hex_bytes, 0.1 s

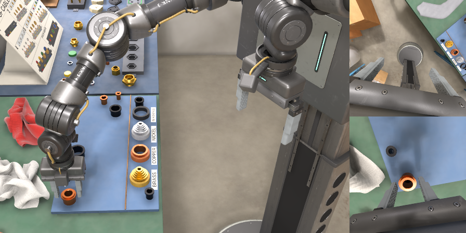R -278 972 813, 0 100 0, 100 0 6, 51. L 180 555 648, 0 100 0, -60 0 80, 110. Camera 1020, 1 65 76, 100 -2 0

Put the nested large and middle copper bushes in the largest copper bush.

800800800800800800B8A800800800800800800000
